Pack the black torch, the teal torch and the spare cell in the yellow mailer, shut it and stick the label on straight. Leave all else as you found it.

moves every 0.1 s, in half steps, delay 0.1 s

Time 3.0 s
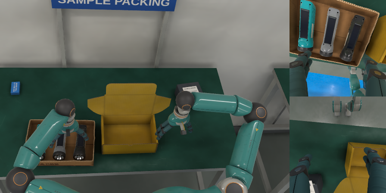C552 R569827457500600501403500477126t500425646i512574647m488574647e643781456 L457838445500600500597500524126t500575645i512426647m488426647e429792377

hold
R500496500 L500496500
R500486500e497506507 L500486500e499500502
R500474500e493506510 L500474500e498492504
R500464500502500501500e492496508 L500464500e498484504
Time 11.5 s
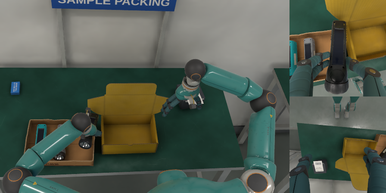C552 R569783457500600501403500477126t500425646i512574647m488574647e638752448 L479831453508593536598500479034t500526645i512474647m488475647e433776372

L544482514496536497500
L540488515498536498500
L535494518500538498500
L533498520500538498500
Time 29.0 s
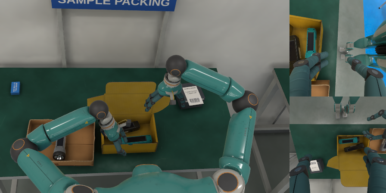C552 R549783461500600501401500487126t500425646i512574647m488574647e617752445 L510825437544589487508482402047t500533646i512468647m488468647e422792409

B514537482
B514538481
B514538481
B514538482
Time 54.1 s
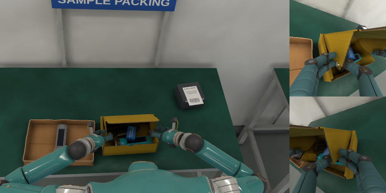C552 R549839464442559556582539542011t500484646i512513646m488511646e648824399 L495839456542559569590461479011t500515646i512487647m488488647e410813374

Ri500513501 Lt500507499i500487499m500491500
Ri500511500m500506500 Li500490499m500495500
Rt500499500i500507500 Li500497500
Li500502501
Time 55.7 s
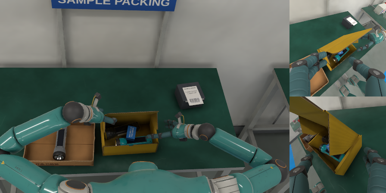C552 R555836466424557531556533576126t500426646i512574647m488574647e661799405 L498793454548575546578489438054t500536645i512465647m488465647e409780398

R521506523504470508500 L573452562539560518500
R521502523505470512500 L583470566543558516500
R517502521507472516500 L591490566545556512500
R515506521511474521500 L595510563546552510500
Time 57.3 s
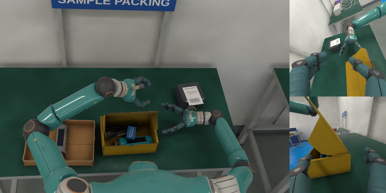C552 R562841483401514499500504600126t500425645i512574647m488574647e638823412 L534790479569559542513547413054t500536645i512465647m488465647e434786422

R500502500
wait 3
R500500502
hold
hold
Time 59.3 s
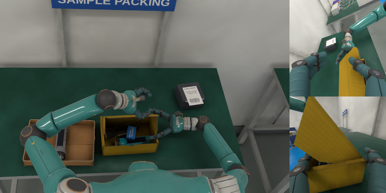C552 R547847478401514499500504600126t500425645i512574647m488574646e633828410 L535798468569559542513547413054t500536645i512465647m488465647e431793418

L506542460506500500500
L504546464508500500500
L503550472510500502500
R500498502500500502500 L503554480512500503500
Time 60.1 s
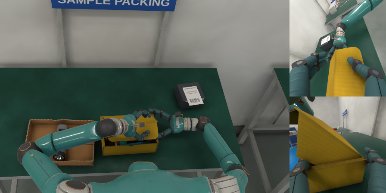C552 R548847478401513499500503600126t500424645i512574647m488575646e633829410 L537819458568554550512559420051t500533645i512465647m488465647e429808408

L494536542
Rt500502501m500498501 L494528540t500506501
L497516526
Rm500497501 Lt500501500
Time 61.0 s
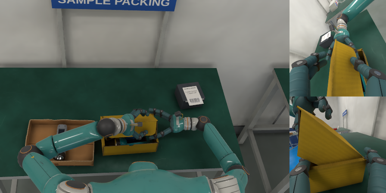C552 R548847478401514498499504600126t500426646i512574647m488575646e632828411 L536826466568554550511560420058t500540646i512465647m488465647e429809408

R520502505500472500500t500499500 Lt500496500
R520502505500472500500m500497501 L498504506
R520502505500474498500 L500512502t500496499
R520502505500474498500t500499499 L500522498t500496499
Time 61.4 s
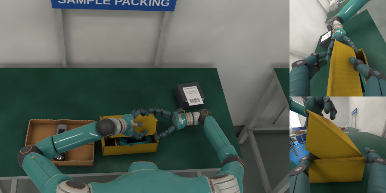C552 R552847479403513478479504598126t500426646i512574647m488573647e626822422 L536826465568554550511560421055t500538646i512465647m488465647e429810407

R512500503502484500500 L500530496
L500534496
L500538494
L500538492t500500501
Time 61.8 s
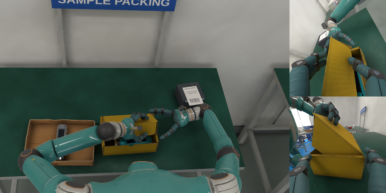C552 R554847479406514469469504595126t500425645i512574647m488574646e623820426 L536832464568554550511560421053t500535645i512465647m488464647e430814404

L500534490t500501501
L503530484m500503500
L507520476m500504500
L511512471m500506500
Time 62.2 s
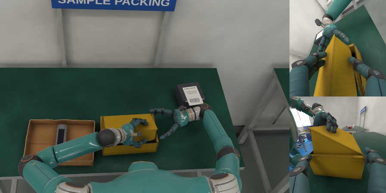C552 R554847479406514469470504595126t500425645i512574647m488574647e623820426 L537839459568554551511560421059t500538646i512465647m488458647e430818400

L514508467500500500500t500494499i500504499m500507499
Rm500499501 L514510465t500487497i500510498m500512498
Rm500501500 L509518470t500482495i500514497m500517497
L507526476t500505501i500497501m500507500
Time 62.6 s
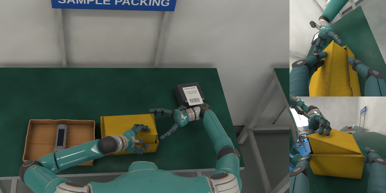C552 R554847479406514469470504595126t500425645i512574647m488573647e623820426 L539840453568553551511561421047t500529644i512470645m488460646e431823397

Rm500501500 L505530482m500505501
R500500500 L502532490m500502501
L500530494
Rm500499500 L500526496i500498500m500505500
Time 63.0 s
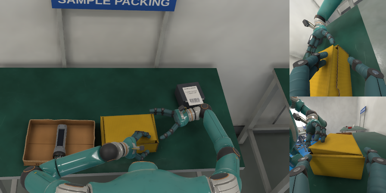C552 R554847479406514469470504595126t500425645i512574647m488575647e623820426 L540847450568554551511560421054t500536646i512466647m488462647e432826393

L500516498
Lm500506500
hold
Lm500507499
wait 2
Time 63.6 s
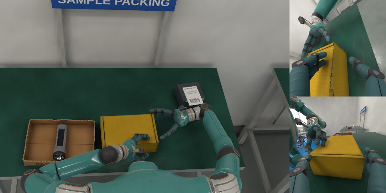C552 R554847479406514469470504595126t500425645i512574647m488574647e623820426 L540849450568553551511561421056t500537646i512465647m488463647e432827392

R522496505 L500480500m500507499
R544492510504500498500t500505500i500496500m500496500 L498458502t500495500i500504500m500503500
R553488515517506489500t500513500i500488500m500499500 L492446508496498504500t500487500i500512500m500498500
R551488516533512480500t500513500 L479450513490498510500i500512500m500496501
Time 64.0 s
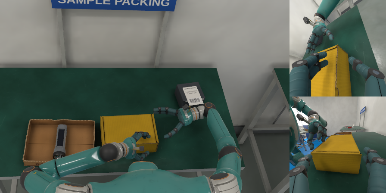C552 R562846481406519472471499596123t500430646i512569647m488571647e627818425 L539842450567555550511559420048t500533646i512468647m488467647e431823396

R549490516543516472500t500511500i500490499m500502500e582476464 L467460520481496517500t500488500i500513500m500496500
R547490516550518468500t500507500i500490499 L457470528477494523500t500496498i500503499m500508499e491436554
R547492516554518467500t500505500i500489500 L453474530475492525500t500496500i500503500m500504500e496436550
R547494516556520467500t500504500i500488500 L453476528473492525500t500498500i500503500m500512500
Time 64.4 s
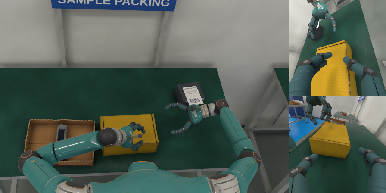C552 R573845485412547496480470593105t500442646i512555646m488574647e645812416 L530835455555572543507547412031t500522645i512478646m488469646e429810407

R547490518556520467500t500504500i500487500 L455476528475492527500t500501500i500501500
R545494518554520467500t500505500i500488500 L459480526475492527500t500493498i500506499m500506499
R545494518556520467500t500505500i500488500 L463480524475490527500t500499500i500501500m500503500
R545494518556518467500t500505500i500488500 L465480522477490527500t500498500i500502500m500502500
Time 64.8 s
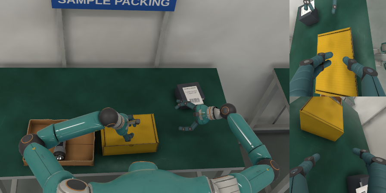C552 R584843491428562532480438576093t500447646i512541647m488573647e658806404 L520830461537588530505530405022t500518645i512482646m488477646e432796416

R545494518554518469500t500505500i500488500 L467482522479488527500t500494498i500506498m500507498
R543496518552518468500t500505500i500488500 L469484523479488527500t500502500i500499500m500504500
R541496516552518468500t500505500i500488500 L471486521477488527500
R539496518549518470500t500505500i500489500 L471486519479488527500
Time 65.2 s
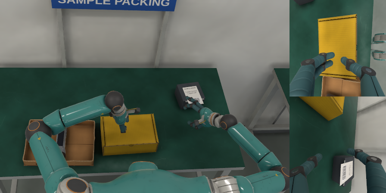C552 R594842495450557565471418550080t500453646i512527647m488573647e664803395 L512827465516597516510515402019t500518645i512483646m488481646e438787424

R539496520549518472500t500505500i500495500e480572449 L475488517481490525500t500502501
R541496520549518472500t500505500i500496500e465590444 L479490515485492519500
R541498518545516472500t500505500e456588448 L490494508491496512500e514478511
R535500516539514476500t500505500e456576458 L496498502
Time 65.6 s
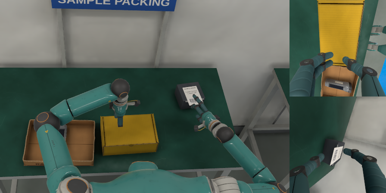C552 R603840500469538587457413523072t500458646i512521647m488573647e658820384 L508824468501600505514505401022t500521645i512481646m488481646e444780428

R522500509523510485500t500511500e469546475
R508500502508504494500t500511500e486518491
R500498502t500512500e496504498
Rt500512500e498502500
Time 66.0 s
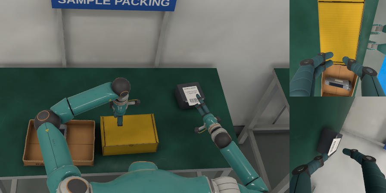C552 R606841501475531592452414516060t500470646i512520647m488573647e655825380 L507825468501600505514505401022t500521645i512481646m488481646e444780428

Rt500503499i500496499m500495501
Rt500507497i500492498m500489502
Rt500511496i500489497m500484503
Rt500503501i500503501m500500499
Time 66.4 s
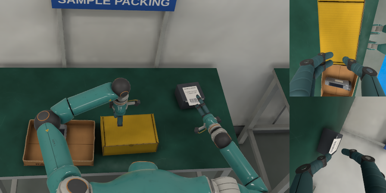C552 R606840501475531592452414516043t500479643i512514645m488564649e654825381 L507825468501600505514505401022t500521645i512481646m488481646e444780428

Rt500500502m500496498
Rm500495498
hold
Ri500501500m500490499
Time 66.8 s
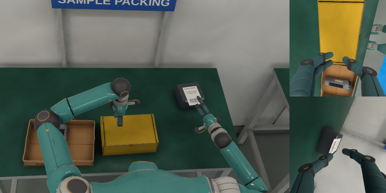C552 R606840501475531592452414516042t500479645i512520647m488558647e654825381 L507824468501600505514505401022t500521645i512481646m488481646e444780428

Rm500490499
Rm500489500
Rm500488500
Rm500488500
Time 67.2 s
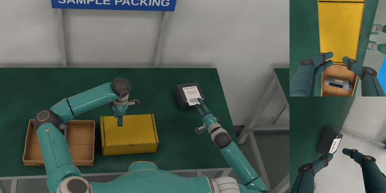C552 R606840501475531592452414516037t500479645i512520647m488546647e655825381 L507824468501600505514505401022t500521645i512481646m488481646e444780428

Rm500488500
Rm500488500
Rm500488500
Rm500488500
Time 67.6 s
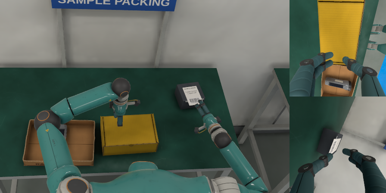C552 R606840501475531592452414516030t500479645i512520647m488532647e655825381 L507824468501600505514505401022t500521645i512481646m488481646e444780428

Rm500488500
Rt500505499i500495499m500498499
R502508504500504508500t500502500i500498500m500495500
R504516510499506520500m500495500
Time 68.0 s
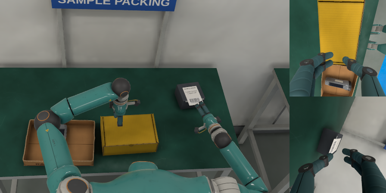C552 R606841501475530592454413517022t500482645i512517646m488524646e654826380 L507824468501600505514505401022t500521645i512481646m488481646e444780428

R503522514501508528500m500496500
R503524518501508530500m500499500
R503528518498508532500m500498500
R503526520498510532500t500501500i500499500m500497500
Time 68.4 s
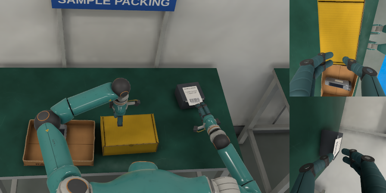C552 R606846505474525593476405519020t500481645i512518647m488520647e648832380 L507824468501600505514505401022t500521645i512481646m488481646e444780428

R503522522501508528500t500503499i500498499m500498499
R499518524501506522500t500501500i500499500m500498500
R497512526499504514500
R495508528500502506500
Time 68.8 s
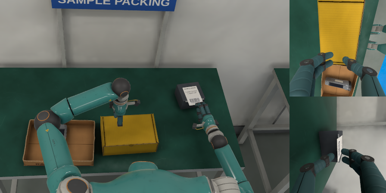C552 R606850510475521595494402520017t500483645i512517646m488517646e642836383 L507824468501600505514505401022t500521645i512481646m488481646e444780428

R493506528
R493504524t500503500i500497500m500497500
R495500516t500504500i500495500m500495500
Rt500504500
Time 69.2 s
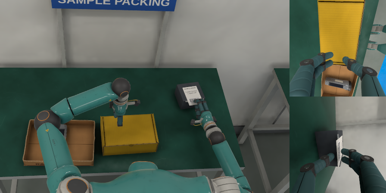C552 R605851515475521595494402520013t500484645i512515647m488515647e640836388 L507824468501600505514505401022t500521645i512481646m488481646e444780428

R500500502t500502499i500498499m500498499
Rt500502500i500498500m500498500
Rt500504500i500495500m500495500
Ri500496501m500496501
Rt500504500i500495500m500495500
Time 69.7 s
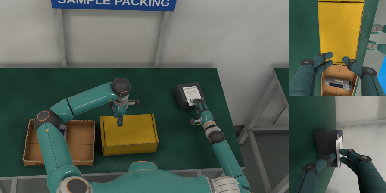C552 R605851515475521595494402520005t500488645i512510647m488511647e640836388 L507824468501600505514505401022t500521645i512481646m488481646e444780428

Rt500504500i500495500m500495500
Rt500504501i500499500m500495500
Rt500500501i500499499m500499499
Rt500504498i500495498m500496498
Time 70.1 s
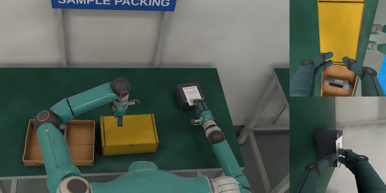C552 R605851515475521595494402520000t500492646i512508648m488508648e640836388 L507824468501600505514505401022t500521645i512481646m488481646e444780428

Rt500508495i500491496m500492496
Rt500512493i500489495m500489495
Rt500511494
R500500498t500512494
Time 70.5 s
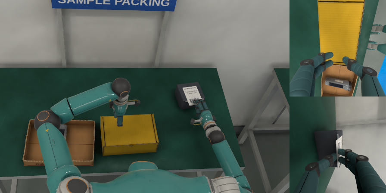C552 R605851516475521595494402520000t500492645i512507646m488507646e640836388 L507824468501600505514505401022t500521645i512481646m488481646e444780428

R500492496t500511495i500490496
R500480494
R502466490
R503456488
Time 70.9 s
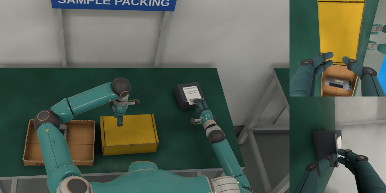C552 R605848515475521595494402520000t500494644i512506646m488506646e641835387 L507825468501600505514505401022t500521645i512481646m488481646e444780428

R501446488
R499440488498498500500t500508496i500493497m500492497
R487440485496492500500t500506497i500494497m500493497
R469442481492486500500
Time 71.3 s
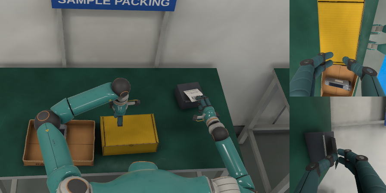C552 R605836512474522594494402521000t500494644i512506646m488507646e646831387 L507824468501600505514505401022t500521645i512481646m488481646e444780428

R447448475488480497500i500494498
R431454473484474497500
R427460473484470499500
R429466473488468499500t500508496i500493497
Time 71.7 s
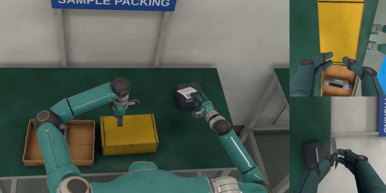C552 R592825507460531586489405529000t500493644i512506646m488506646e655819394 L507824468501600505514505401022t500521645i512481646m488481646e444780428

R433476471492466500500t500509496i500492497m500492497
R437482471494464502500t500510495i500491496m500491496
R441486469496464504500
R445490471498464504500m500490496
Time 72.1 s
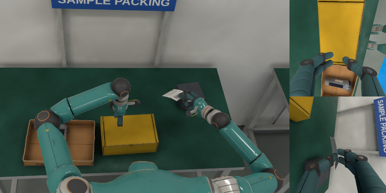C552 R577820500439535571482407530000t500493644i512505646m488506646e660806401 L507824468501600505514505401022t500521645i512481646m488481646e444780428

R447496471500466506500
R449500472500466506500
R451502472502464506500t500507497i500494497m500494497
R451504472504464506500
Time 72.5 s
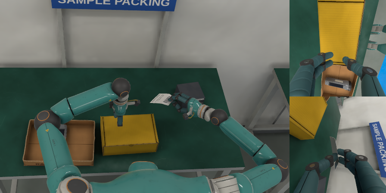C552 R564819493420532550477406524000t500493644i512505646m488506646e659802406 L507824468501600505514505401022t500521645i512481646m488481646e444780428

R451508470504464506500
R453508470504464506500
R457512470506466506500
R457516470506466506500
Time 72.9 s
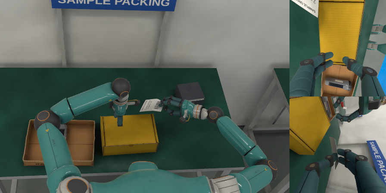C552 R553821485408527528477404515000t500493644i512505646m488506646e651813408 L507824468501600505514505401022t500521645i512481646m488481646e444780428

R457518470506466506500
R457518470506466504500
R459520468508466504500
R459522468508466504500
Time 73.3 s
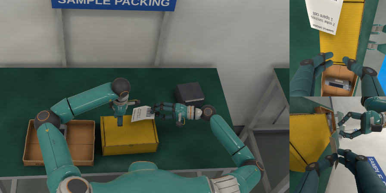C552 R545825479403523507478403506000t500493644i512505646m488506646e641820413 L507824468501600505514505401022t500521645i512481646m488481646e444780428

R461526472506470502500
R467530478504474498500
R477536485504484490500
R484542493505494484500
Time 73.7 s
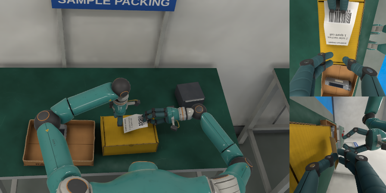C552 R537831473403523487478403497000t500493644i512505646m488506646e633822417 L507824468501600505514505401022t500521645i512481646m488481646e444780428

R490538498503498478500
R492532498503500472500e509472520
R494524500505500472500
R496520500503500474500
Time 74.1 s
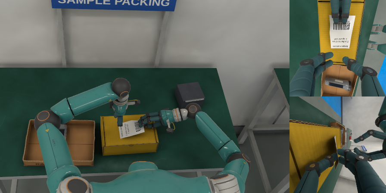C552 R535839472409540486461408494000t500493644i512505646m488506646e634818421 L507824468501600505514505401022t500521645i512481646m488481646e444780428

R498512500501502484500
hold
hold
R500500500500502500500 L506518504
